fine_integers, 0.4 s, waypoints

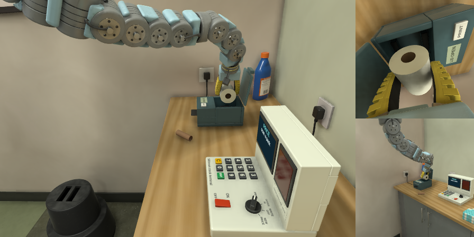R 757 190 137, 9 39 -92, -97 23 0, 62. Base. Camera 421 -677 482, 11 89 -45, 99 -16 -6
75702,18989,13680,-17415,21949,3620,6214,0,0,0

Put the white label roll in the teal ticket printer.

75778,19002,10735,-17416,21954,3623,5219,1,-1,-1
